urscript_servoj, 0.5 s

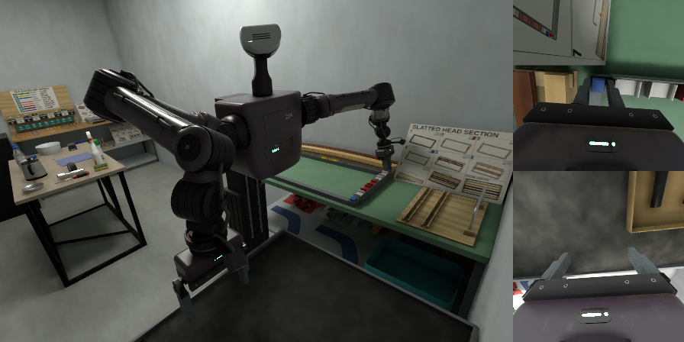R joints -3 123 -7 107 -69 29 111, 387 -475 1042, 0 0 -100, 0 -100 0, 110. L joints 100 45 117 76 66 2 -32, 255 687 844, 24 0 -97, 0 -100 0, 31. Torso joints 734. Base. Camera 708 -632 1441, -69 60 -40, 68 72 -9
servoj([-0.0527, 2.1542, -0.1243, 1.8669, -1.2091, 0.5027, 1.9388]) # right
rq_move(0) # right
servoj([1.7412, 0.7846, 2.0379, 1.3301, 1.1521, 0.0406, -0.5667]) # left
rq_move(183) # left
set_torso([0.734])
set_base([0.000, 0.000, 0.0000])

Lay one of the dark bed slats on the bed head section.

servoj([-0.0512, 2.1542, -0.1248, 1.8678, -1.2095, 0.5026, 1.9391]) # right
servoj([1.8056, 0.7637, 1.9238, 1.3679, 1.2219, 0.0634, -0.5737]) # left
rq_move(123) # left
set_base([0.000, 0.000, 0.0003])
